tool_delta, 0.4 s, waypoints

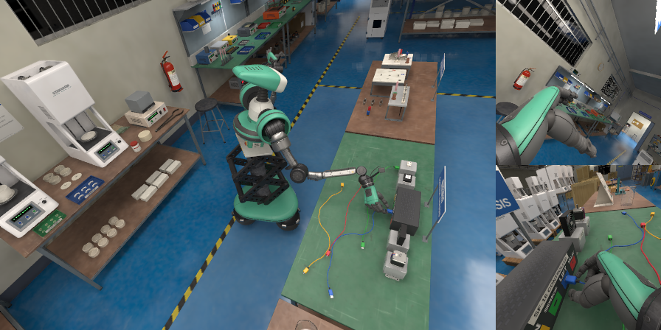R 508 1132 749, 63 69 -35, -48 0 -88, 14, tips 15 25 125, 16 66 125, 6 44 74, -10 40 66, -21 40 59. L 99 705 1945, 49 7 87, 79 39 -47, 96, tips 15 12 123, 21 -106 124, 4 -106 125, -13 -107 122, -28 -104 102. Base. Camera 1170, -12 68 72, 98 18 0

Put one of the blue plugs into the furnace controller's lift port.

R494504495502498498486t501512497i500493498m500500500r500500500l500499500 L500500500 B500500500
